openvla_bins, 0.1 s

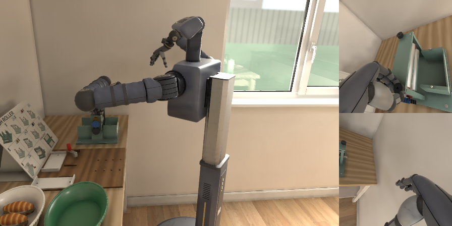R -74 -326 1793, -4 94 34, -86 -20 46, 96, tips 15 -12 123, 21 106 124, 4 106 125, -13 107 122, -28 104 102. L -409 -5 1525, -4 94 33, 68 27 -68, 13, tips 24 -33 123, 19 -66 126, 4 -56 124, -12 -57 122, -28 -60 109. Base. Camera 731, 4 -94 -34

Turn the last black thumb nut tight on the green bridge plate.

128 128 128 128 128 128 255 128 128 128 128 128 128 128 128 128 128 128 128 128 128 128 128 127 128 127 154 137 0 128 128 128 128 128 128 128 128 128 128 128 128 128 128 128 128 128 128
